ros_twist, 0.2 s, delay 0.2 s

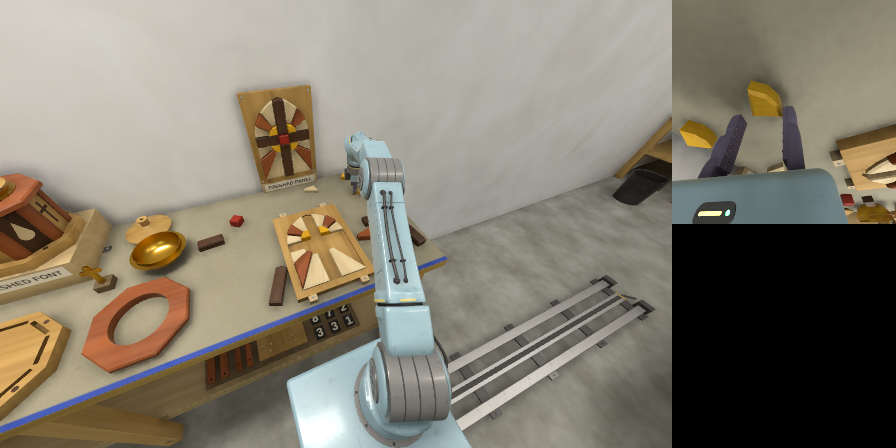R 718 -220 871, 0 0 -100, -96 28 0, 45. Base. Head -22 45. Camera 15 154 1456, 66 -27 -71, -38 -92 0

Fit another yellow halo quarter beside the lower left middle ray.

twist: {linear: {x: 0.000, y: 0.000, z: 0.000}, angular: {x: 0.00, y: 0.00, z: 0.00}}
gripper: {position: 0.028}
cmd_vel: {linear: {x: 0.000, y: 0.000}, angular: {z: 0.00}}
head: {pan: 0.00, tilt: 0.00}
